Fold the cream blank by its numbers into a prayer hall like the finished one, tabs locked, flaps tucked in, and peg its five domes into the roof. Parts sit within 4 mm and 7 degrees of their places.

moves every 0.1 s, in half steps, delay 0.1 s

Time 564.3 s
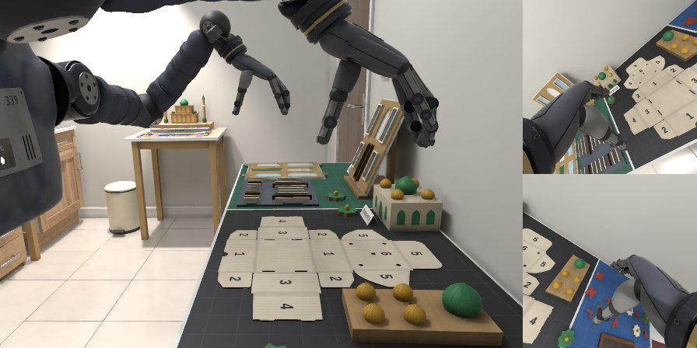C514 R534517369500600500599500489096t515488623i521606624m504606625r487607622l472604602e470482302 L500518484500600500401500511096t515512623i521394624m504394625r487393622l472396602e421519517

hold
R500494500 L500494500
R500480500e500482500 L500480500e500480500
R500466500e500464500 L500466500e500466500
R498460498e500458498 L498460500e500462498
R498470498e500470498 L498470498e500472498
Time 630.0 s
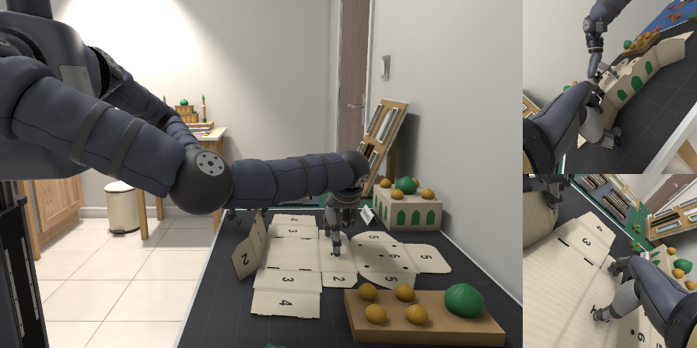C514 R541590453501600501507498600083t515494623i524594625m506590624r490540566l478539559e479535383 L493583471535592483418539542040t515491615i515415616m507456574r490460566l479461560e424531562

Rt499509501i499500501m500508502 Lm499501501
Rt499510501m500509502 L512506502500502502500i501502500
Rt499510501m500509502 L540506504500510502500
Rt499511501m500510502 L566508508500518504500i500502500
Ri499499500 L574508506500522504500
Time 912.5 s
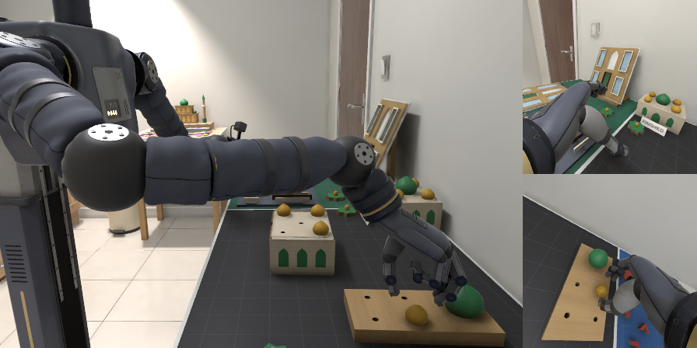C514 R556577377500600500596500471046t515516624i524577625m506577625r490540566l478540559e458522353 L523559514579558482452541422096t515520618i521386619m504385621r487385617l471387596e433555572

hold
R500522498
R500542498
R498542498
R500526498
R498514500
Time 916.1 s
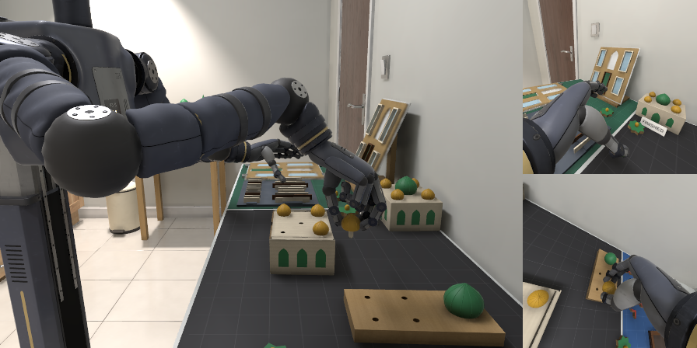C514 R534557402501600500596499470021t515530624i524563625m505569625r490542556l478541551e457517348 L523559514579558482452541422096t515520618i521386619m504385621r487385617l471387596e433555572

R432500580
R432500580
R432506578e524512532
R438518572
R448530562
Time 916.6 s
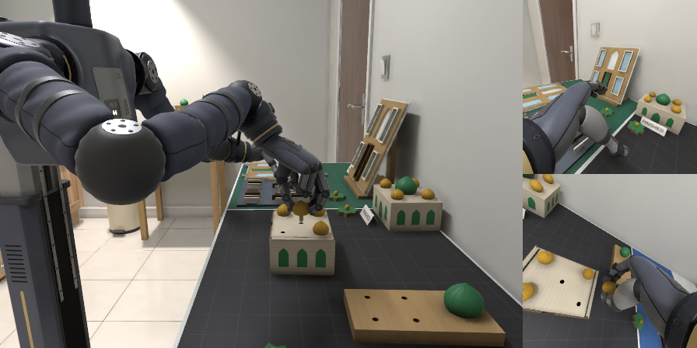C514 R516558423501600500596499471021t515530624i524563625m505569625r490542556l478541551e461521355 L523559514579558482452541422096t515520618i521386619m504385621r487385617l471387596e433555572

R464540540
R482540520
R496526506
R500510500
hold
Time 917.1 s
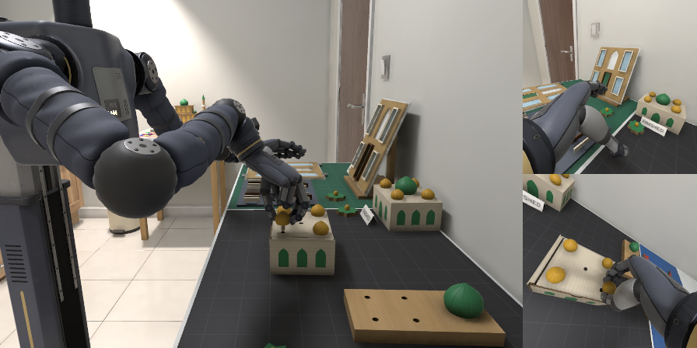C514 R510566430500600500596500470021t515530624i524563625m505569625r490542556l478541551e463527361 L523559514579558482452541422096t515520618i521386619m504385621r487385617l471387596e433555572

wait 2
R500500500
R498502502
R498506502
R500510500
R500512500
R500512500
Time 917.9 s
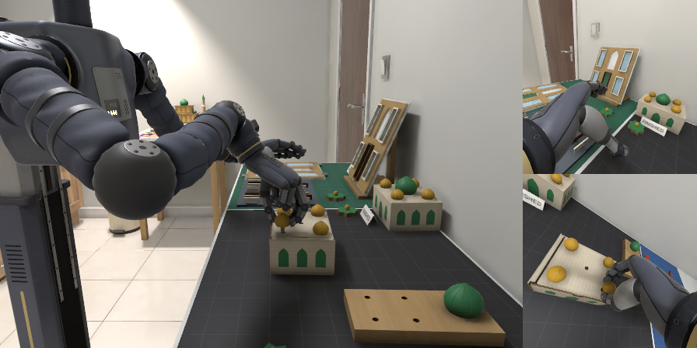C514 R510567431500600500596500471021t515530624i524563625m505569625r490542556l478541551e462528361 L523559514579558482452541422096t515520618i521386619m504385621r487385617l471387596e433555572

R500512500
R500512500
R500500500
hold
Rt500518494m501492498r499501500
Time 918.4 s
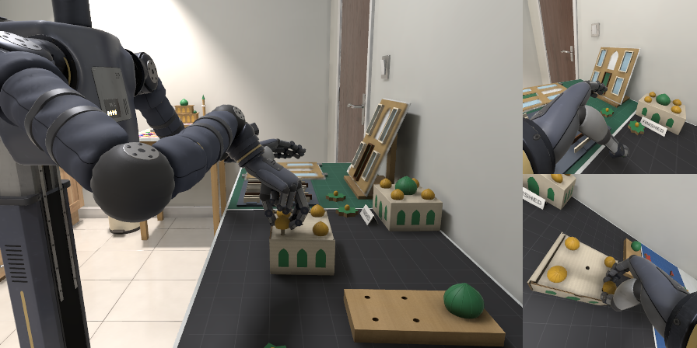C514 R510568431500600500596500471021t515530624i524562625m505569624r490542556l478541551e462529361 L522559514579558482452541422096t515520618i521386619m504385621r487385617l471387596e433555572

hold
hold
hold
R500490498
R498480498
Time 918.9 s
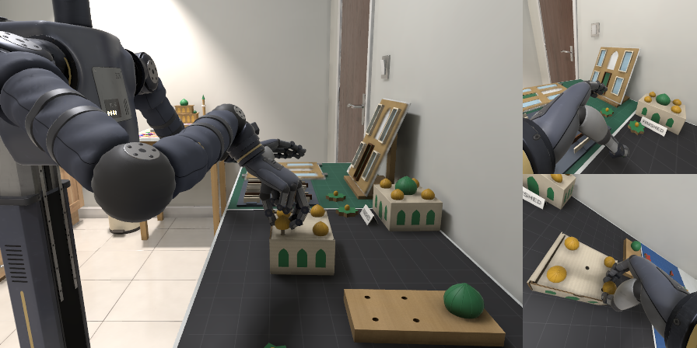C514 R510568431500600500596500471021t513530624i524562625m506569625r489543556l478541551e462529361 L522559514579558482452541422096t515520618i521386619m504385621r487385617l471387596e433555572

R500482500
R500492500
Rt503518494m500491497
hold
hold
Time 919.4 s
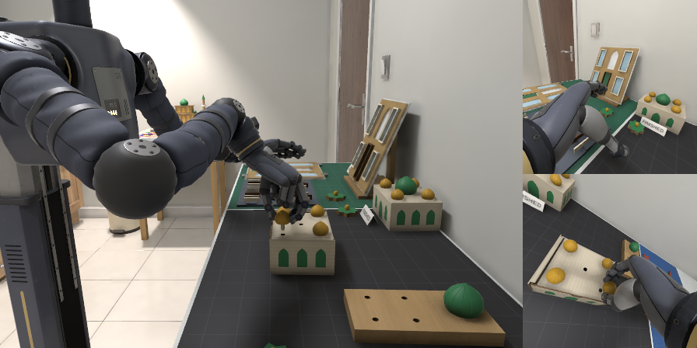C514 R510565431500600500596500471021t513530624i524562625m507570625r489543556l478541551e463528361 L523559514579558482452541422096t515520618i521386619m504385621r487385617l471387596e433555572

hold
R500500502
R500502504
R500504506
R500508504
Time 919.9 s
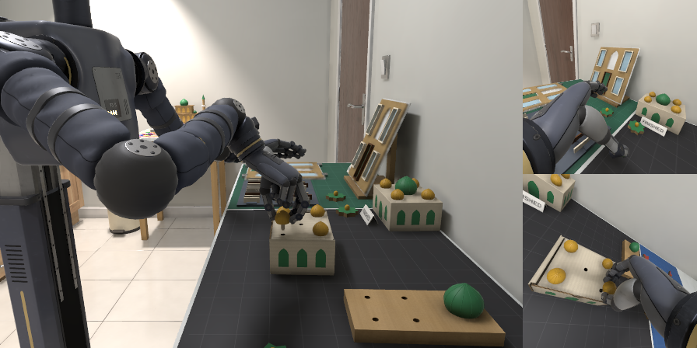C514 R510566431500600500596500471021t514530624i524562625m507570625r489543556l478541551e463528361 L523559514579558482452541422096t515520618i521386619m504385621r487385617l471387596e433555572

R498510500
R498512500
R500512500
R500512500t504518494
R500512500
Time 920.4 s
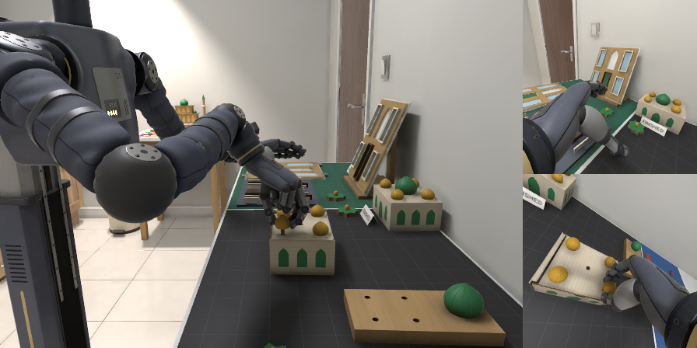C514 R510568431500600500596500471021t514530624i524562625m507570625r489543556l478541551e462529361 L523559514579558482452541422096t515520618i521386619m504385621r487385617l471387596e433555572

R500512500
R500512500
R500510500
hold
hold
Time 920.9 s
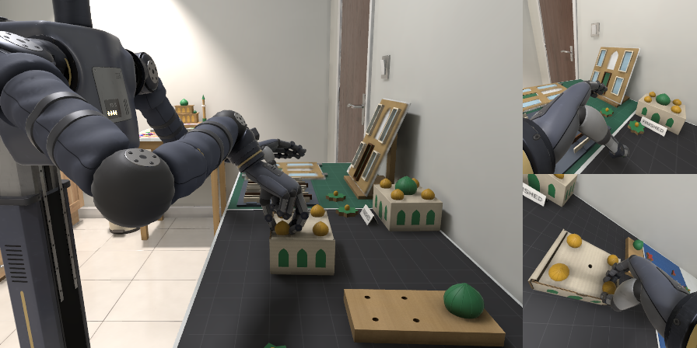C514 R510571431500600500596500471021t515530624i524562625m507569625r489543556l478541551e461531361 L523559514579558482452541422096t515520618i521386619m504385621r487385617l471387596e433555572

hold
Rt501511497i499494498m500494498
Rt500502500i500499500m500499500
Rt500499500i500501500m500501500
Rt500498500i500503500m500503500
Rt500497500i500504500m500504500
Rt500493500i500509500m500506500r500499501l500499501
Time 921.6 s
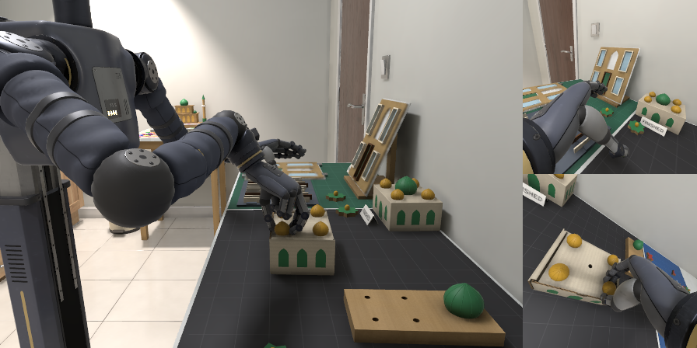C514 R510571431500600500596500471025t515527624i524564625m507571625r489543556l478541551e461531361 L523559514579558482452541422096t515520618i521386619m504385621r487385617l471387596e433555572

Rt500490500i500512500m500508500r500499504l501498503
Ri499509500m500504500l501498505
Rm500501500r500499507
Rm500498500
R500492500m500499500r500499504l500500502
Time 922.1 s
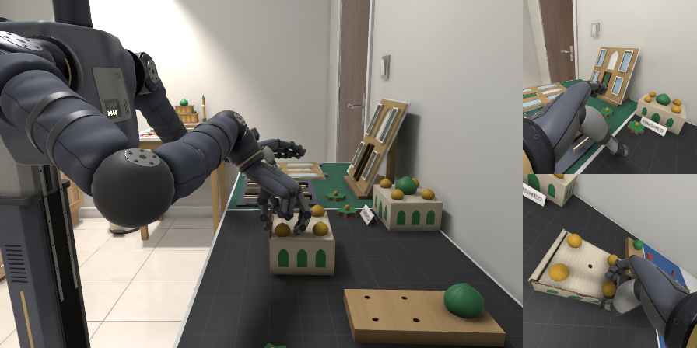C514 R510571431500600500596500471045t515517624i524577625m507578625r490541561l479539556e461531361 L523559514579558482452541422096t515520618i521386619m504385621r487385617l471387596e433555572

R500474500
R506454496t500494500i500507500m500506500r500500502l500500502
R522436484t500486500i500514500m500514500e514460490
R540436470500498500500i500513500l501500502
R562458454498496498500
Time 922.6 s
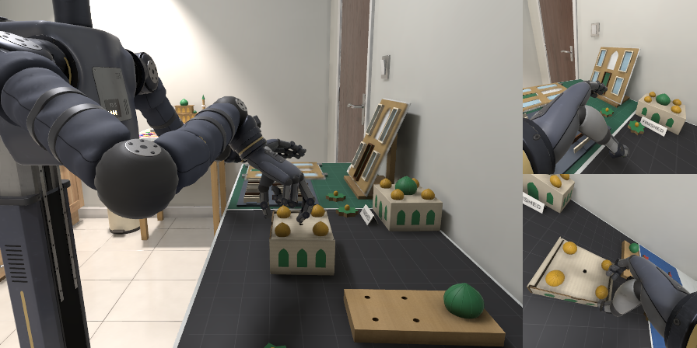C514 R512563430500600500596500471058t515511625i524584626m507584625r490540566l478539558e463526361 L523559514579558482452541422096t515520618i521386619m504385621r487385617l471387596e433555572

R574484442498496496500
R580496438500494494500
R580500440500492492500
R580500440498492492500
R580502440498492492500e494488488
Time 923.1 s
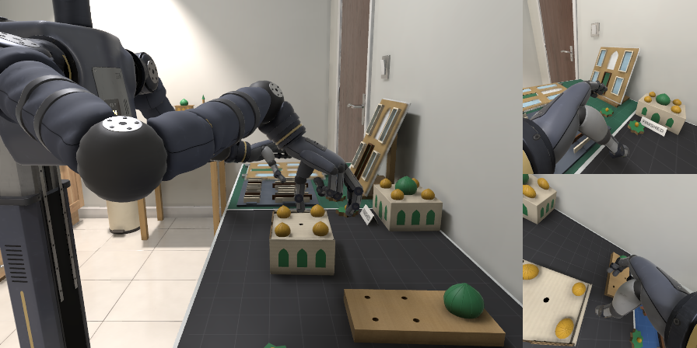C514 R531557416504600500597496476073t515503624i524591625m507591625r490540566l479539560e461520355 L523559514579558482452541422096t515520618i521386619m504385621r487385617l471387596e433555572

R582506440498492492500e498486492
R582508440498492492500
R580510440498492492500
R580512442498492492500
R580512440498492490500
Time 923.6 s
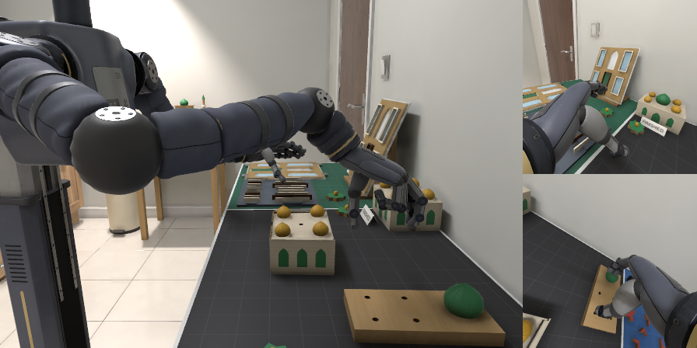C514 R551558402509600498598491482073t515502624i524591625m507591625r490540566l479539560e461518354 L523559514579558482452541422096t515520618i521386619m504385621r487385617l471387596e433555572

R580514442500492492500
R578520444500494494500
R568532450e528498536
R548550466e520508534
R526552482e512514526
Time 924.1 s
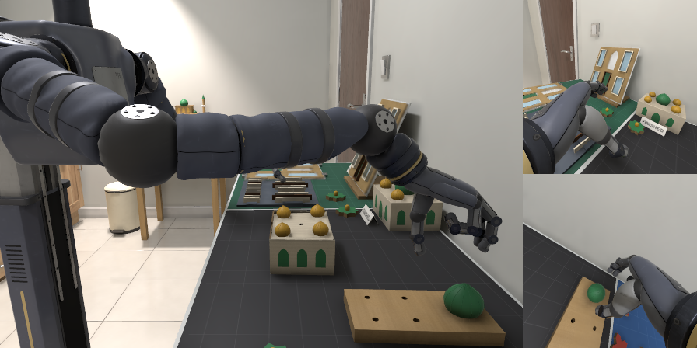C514 R573563385514599498598486489073t515502624i524591625m507591625r490540566l479539560e467517360 L523559514579558482452541422096t515520618i521386619m504385621r487385617l471387596e433555572

R510534496498500498500
R502510500
hold
hold
R500520502
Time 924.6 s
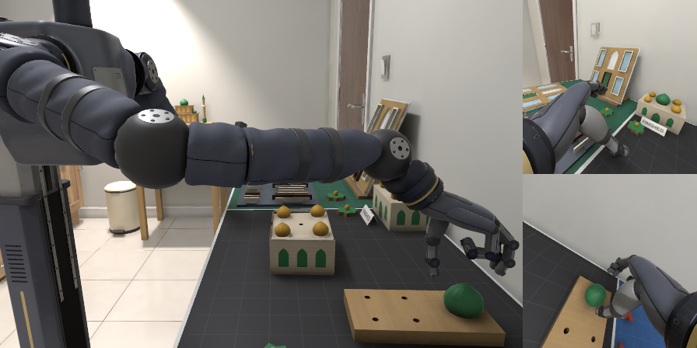C514 R577570382515599498598484489073t515502624i524591625m507591625r490540566l479539560e468519364 L523559514579558482452541422096t515520618i521386619m504385621r487385617l471387596e433555572

R500540502
R500550504
R498546502
R498536502
R500524500
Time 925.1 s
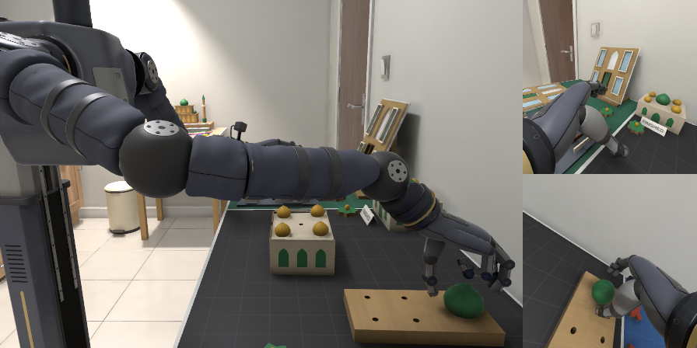C514 R577580383515599498598485489073t515502624i524591625m507591625r490540566l479539560e468523366 L523559514579558482452541422096t515520618i521386619m504385621r487385617l471387596e433555572

R500512500
R500504500
hold
Rt500505500i500496500m500496500
Ri500495500m500495500
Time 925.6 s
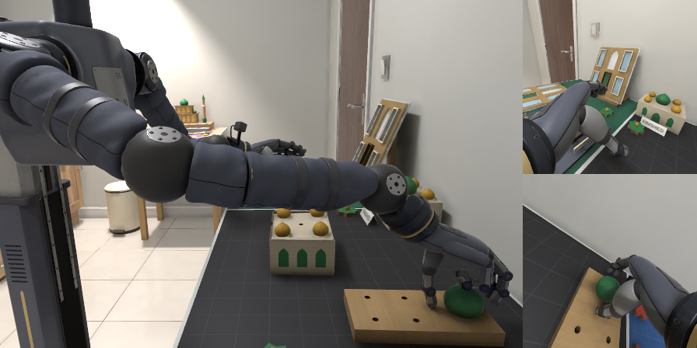C514 R577583383515599497598484489073t515503624i524591625m507591625r490540566l479539560e468525368 L523559514579558482452541422096t515520618i521386619m504385621r487385617l471387596e433555572

Rt500505500i500495500m500495500
Rt500505500i500495500m500495500
Rt500505500i500495500m500495500
Rt500504500i500495500m500495500
Rt500504500i500495500m500495500
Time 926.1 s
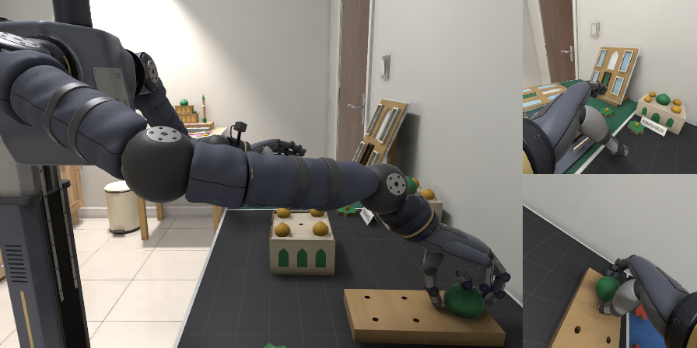C514 R577583383515599497598484489057t515511624i524583625m507583625r490540566l479539560e469525368 L523559514579558482452541422096t515520618i521386619m504385621r487385617l471387596e433555572

Rt500504500i500495500m500495500
Rt500504500i500495500m500495500
Rt500499500i500495500m500501500
Ri500498500m500501500
Rt500508499i500497499m500496499r500500499l500500499
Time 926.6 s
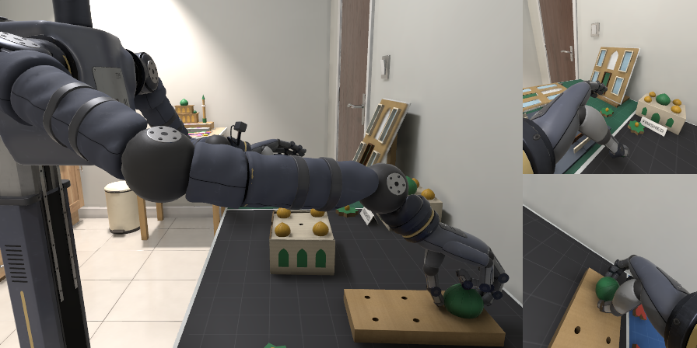C514 R577583383515599498598484489050t515513624i524576626m507580625r490540566l479539560e469525368 L523559514579558482452541422096t515520618i521386619m504385621r487385617l471387596e433555572

Rt501516498i499493499m500491498r500500497l500500498
Rt501521497i499490499m499489498l501500497
R500496500i499490499r500500497
R500480500t501521496i499489498m500489497r500500497l501501497
R500460500r500500497
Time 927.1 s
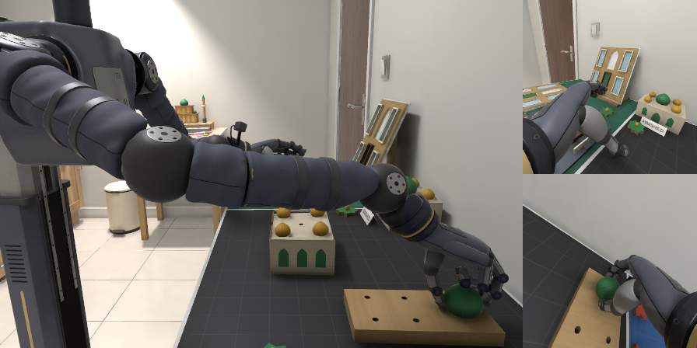C514 R577582383515599497598484489045t515516624i524575626m506578625r490540563l479539556e469525368 L523559514579558482452541422096t515520618i521386619m504385621r487385617l471387596e433555572

R498430500r500500497l500500498
R496408504r500500497l500500498e500460474
R484402516e494458468
R468412532m499489498r500501497l500501498e488468468
R450440552e484484470
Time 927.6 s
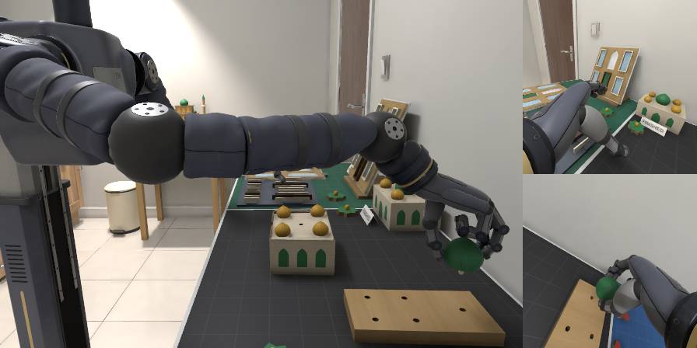C514 R574562385516599497598484489045t515516624i524575625m507577625r490540559l479540553e468517362 L523559514579558482452541422096t515520618i521386619m504385621r487385617l471387596e433555572

R438466566e482496474
R430490574r500501499l500501499e482506480
R428498576
R428502578
R428502578r500501499
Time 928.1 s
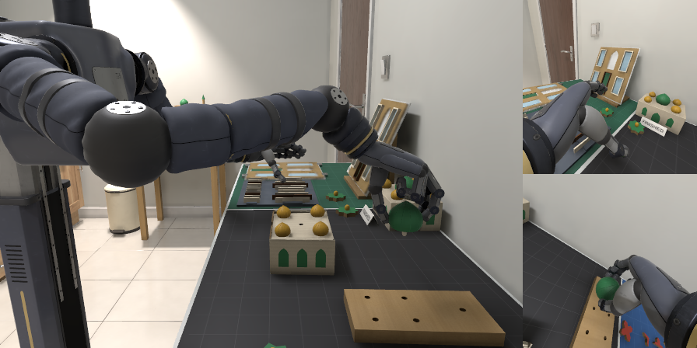C514 R557555403516599497598484489045t515516624i524575625m506577625r490542557l478541551e463516355 L523559514579558482452541422096t515520618i521386619m504385621r487385617l471387596e433555572

R428502578
R428502576
R428502576e508512516
R428502578e514508522
R428500578
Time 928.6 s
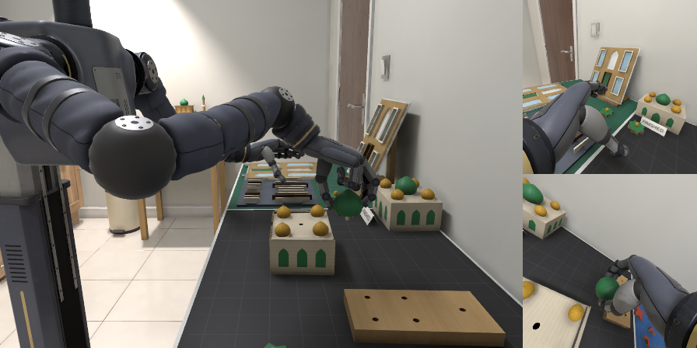C514 R538556423516599498598484489045t515516624i524575625m506577625r490543556l478541551e464521358 L523559514579558482452541422096t515520618i521386619m504385621r487385617l471387596e433555572

R428506576
R436520568
R446536558
R466542536
R484542516e496518508
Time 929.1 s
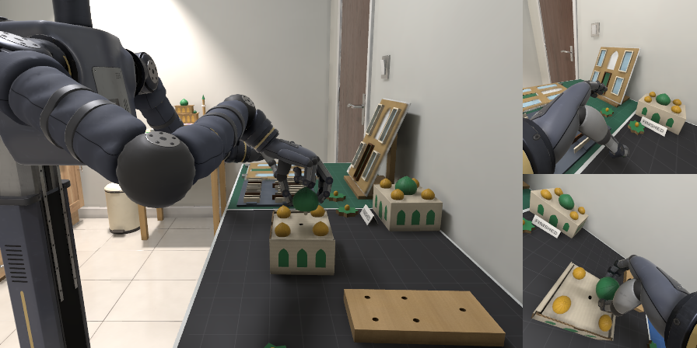C514 R521561441516599498598484489045t515516624i524575625m506577625r490543556l478541551e467526367 L523559514579558482452541422096t515520618i521386619m504385621r487385617l471387596e433555572

R496526504
R498510500
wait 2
R500500500
R500500502
R500502502
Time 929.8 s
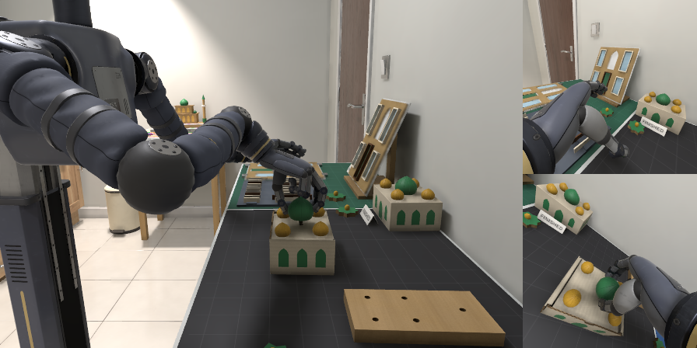C514 R520565442515599498598484489045t515516624i524575625m506577625r490543556l478541551e467529368 L523559514579558482452541422096t515520618i521386619m504385621r487385617l471387596e433555572

R500506502
R500510500
R500512500
R500500500
hold
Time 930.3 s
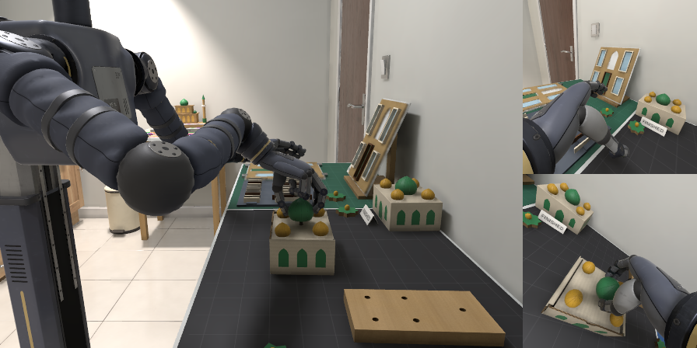C514 R520566443516599498598484489045t515516624i524575625m506577625r490543556l478541551e466530368 L522559514579558482452541422096t515520618i521386619m504385621r487385617l471387596e433555572

hold
hold
hold
hold
L502498494502500498500
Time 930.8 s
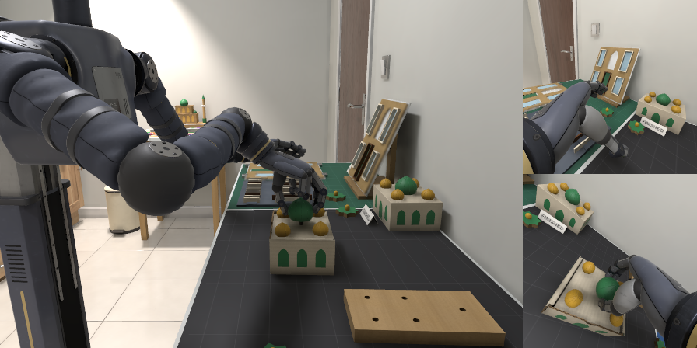C514 R520566443515599498598484489045t515516624i524575625m506577625r490543556l478541551e467530368 L522559514579558482452541422096t515520618i521386619m504385621r487385617l471387596e433555572

L514492468512506492500
L526486440522512484500
L530484422528514480500
L524486418528514478500
L516486416528514480500
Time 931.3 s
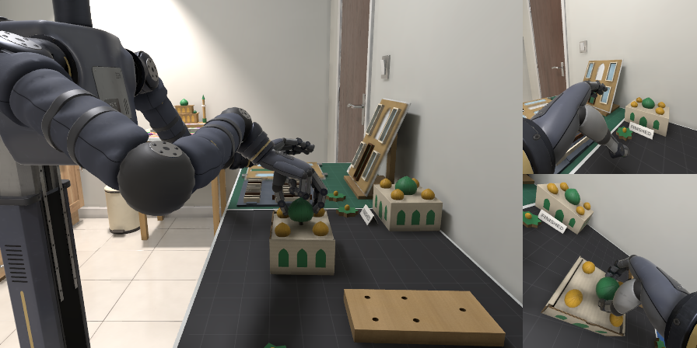C514 R520566443515599498598484489045t515516624i524575625m506577625r490543556l478541551e467530368 L528556501584552485452559434096t515520618i521386619m504385621r487385617l471387596e439559564

L510488416524512482500
L504500414514508488500e530520442
L502514416
L500526422
L498534432
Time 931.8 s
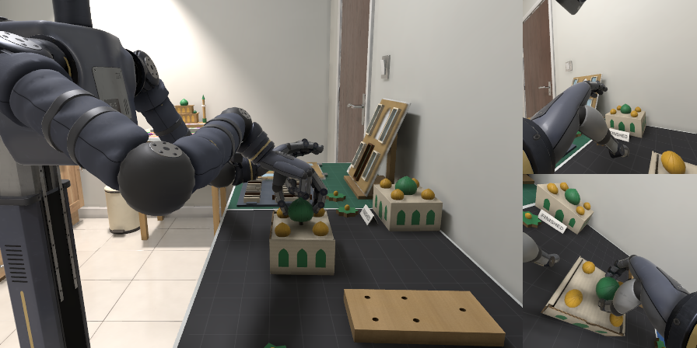C514 R520566443515599498598484489045t515516624i524575625m506577625r490543556l478541551e467530368 L530556479589544486456572447096t515520618i521386619m504385621r487385617l471387596e447565549

L496528460
L498518488
L500514502
L500516502
L502514500t497503498
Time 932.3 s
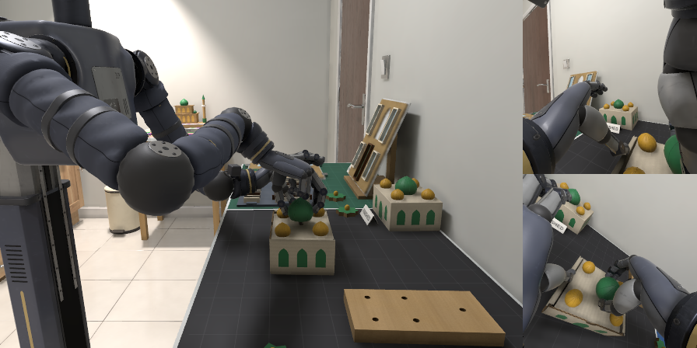C514 R520566443515599498598484489045t515516624i524575625m506577625r490543556l478541551e467530368 L529561472589544485455572447096t518517620i521386619m504385621r487385617l471387596e447568540

Lt495505498
Lt495507497
Lt495509497
Lt495509496
R502500502 Lt494510495
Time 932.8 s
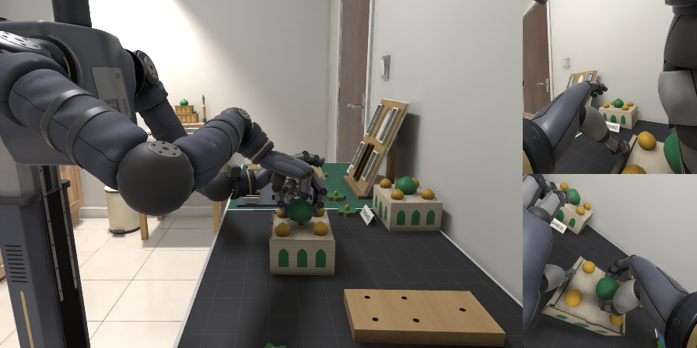C514 R520566443516599498598484489045t515516624i524575625m506577625r490543556l478541551e467530368 L529562471588544485455571446096t519516620i521386619m504385621r487385617l471387596e446568540

R502498504 Lt494511495
Lt491512494
Lt493513494
R502504498 Lt490513493
R500510498 Lt494514492
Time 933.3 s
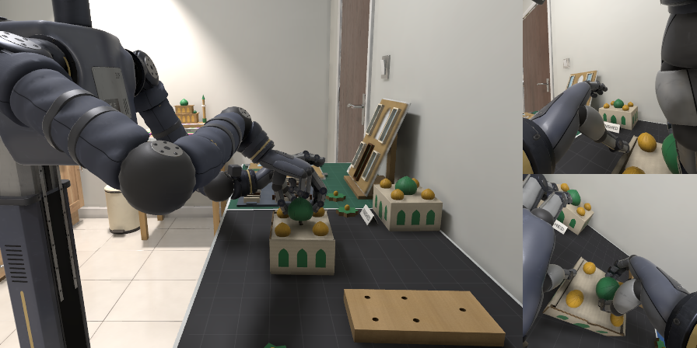C514 R520566443515599498598484489045t515516624i524575625m506577625r490543556l478541551e467530369 L530561472589544485456572446096t518516620i521386619m504385621r487385617l471387596e446568540

R500514500 Lt493515491
R500512500 Lt497517490
R502512500 Lt495518489
L498512500504502502500t493518489
Lt497520488
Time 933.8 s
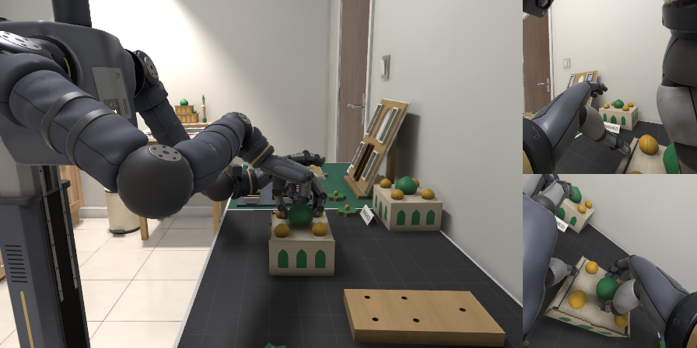C514 R520569443515599498598484489045t514516624i524574625m506577625r490543556l478541551e466531369 L530561472589544485456572446096t520520618i521386619m504385621r487385617l471387596e447568539

R500502500 Lt495519487
Lt496519486
Lt493519486
Lt494519486
Lt491511492
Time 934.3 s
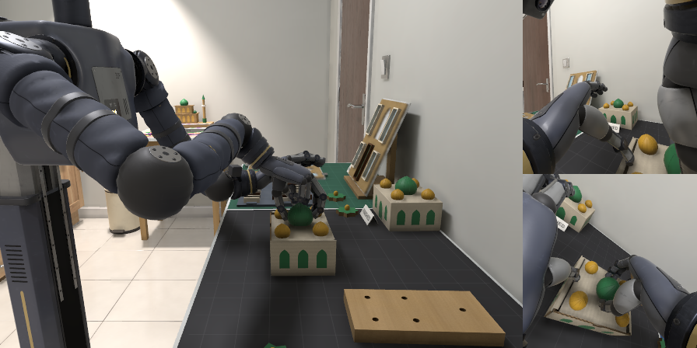C514 R520569443515599498598484489045t514516624i524574625m506577625r490543556l478541551e466531369 L530561472588544485455571446096t523531612i521386619m504385621r487385617l471387596e447568540

Lt490511491
Lt491510491
Lt487510491
hold
R502500502 Lt488509492
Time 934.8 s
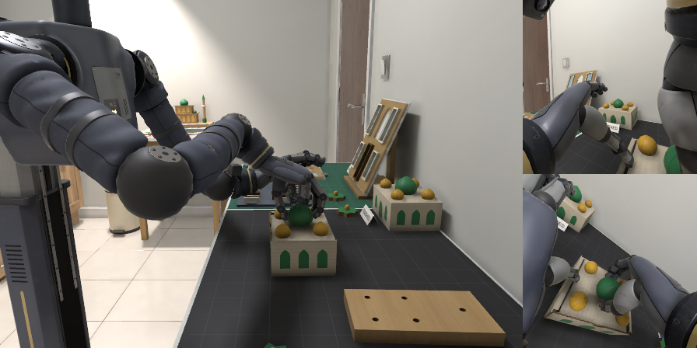C514 R520569443515599498598484489045t514516624i524574625m506577625r490543556l478541551e466531369 L530561471588544485455571446096t521532612i521386619m504385621r487385617l471387596e447568540

Lt491509492
Lt491510492
Rt504521496i498490498m501489497
hold
Lt489509491
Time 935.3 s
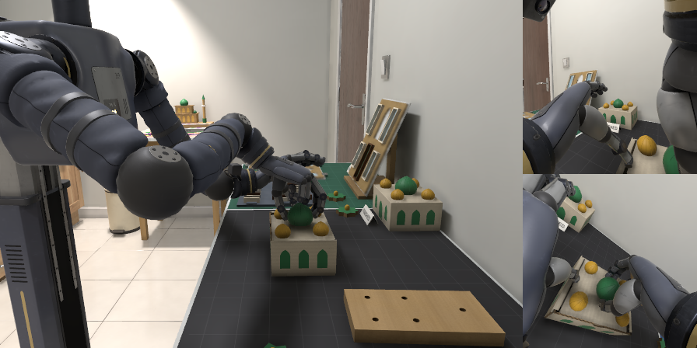C514 R520569443515599498598484489045t514516624i523575625m506577625r490543556l478541551e466531369 L530561471588544485455571446096t520532613i521386619m504385621r487385617l471387596e447568540

Lt490509492
Lt489509492
Lt489508493
Lt492508493
Lt490509492
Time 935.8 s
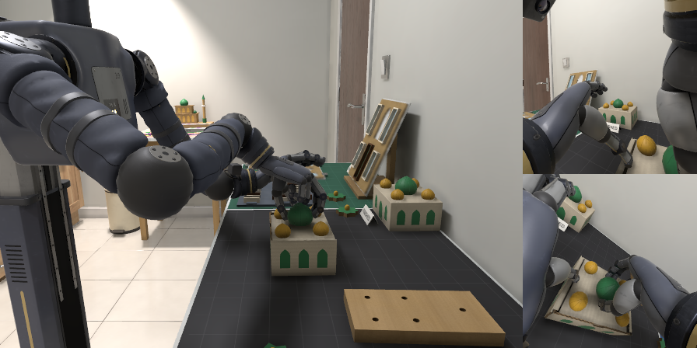C514 R520569443515599498598484489045t515516624i523575625m507577625r490543556l478541551e466531369 L530561471588544485455571446096t520531612i521386619m504385621r487385617l471387596e447568540

Lt491509492
hold
Lt489508492
Lt490509493
hold
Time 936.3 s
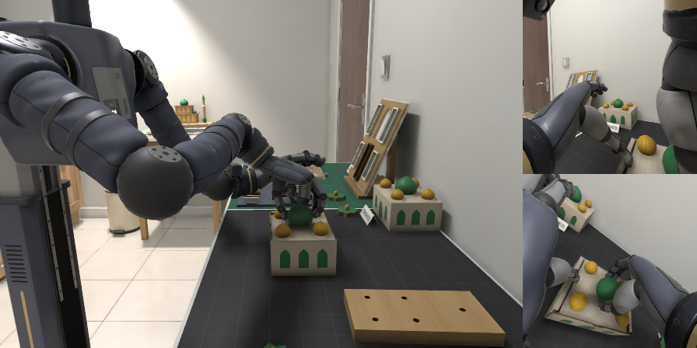C514 R520569443515599498598484489045t515516624i523575625m507577625r490543556l478541551e466531369 L530561471588544485455571446096t520531613i521386619m504385621r487385617l471387596e447568540

Lt488509492
Lt489509491
Lt487510491
Lt487510490
hold
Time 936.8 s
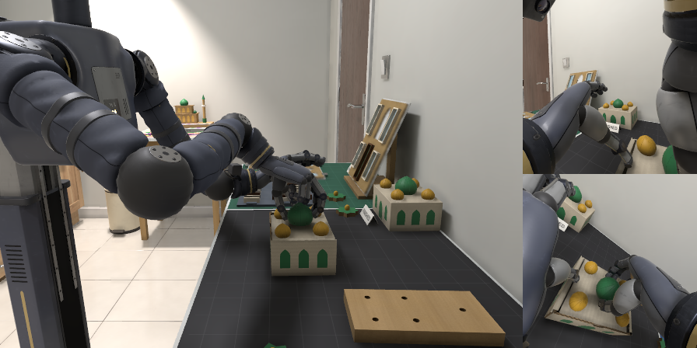C514 R520569443515599498598484489045t515516624i523575625m507577625r490543556l478541551e466531369 L530561471588544485455571446096t519532612i521386619m504385621r487385617l471387596e447568540

Lt487510490
Lt488510491
hold
Lt488509490
Lt489510490
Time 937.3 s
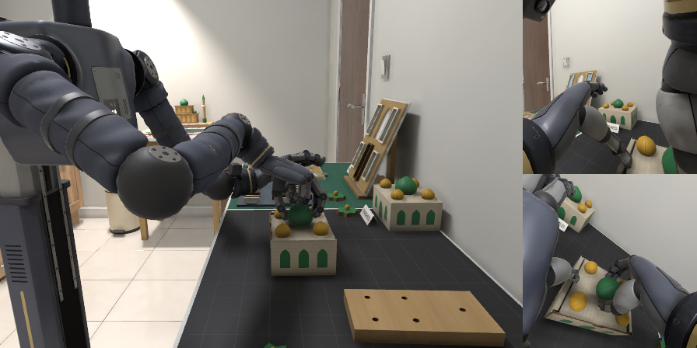C514 R520569443515599498598484489045t515516624i523575625m507577625r490543556l478541551e466531369 L530561471588544485455571445096t519532612i521386619m504385621r487385617l471387596e447568539

Lt488509490
Lt489509492
Lt489509492
hold
Lt489508492
Rt501521496i500490498 Lt490509492
